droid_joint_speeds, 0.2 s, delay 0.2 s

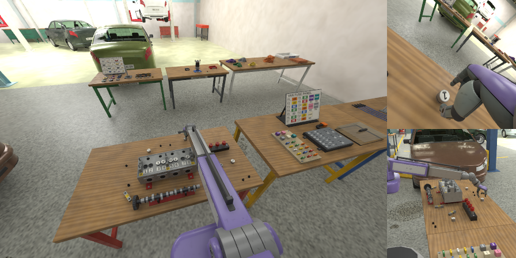R joints 1 77 260 5 -40 -3, 883 14 52, 0 5 -100, 100 1 0, 28, tips 15 15 122, 15 80 123, 7 36 87, -8 32 78, -18 32 70. Torso joints 697. Base. Camera 38 151 905, 72 -18 -67, -25 -97 0

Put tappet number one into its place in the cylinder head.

[0.00, -0.03, 0.007, 0.01, 0.03, -0.01, 0.87, 0.000, 0.006, 0.000, 0.000, -0.015, 0.000, 0.000, 0.000, 0.000, 0.000, 0.000, 0.000, 0.000, 0.000, 0.000, 0.000, 0.000, 0.000, 0.00]
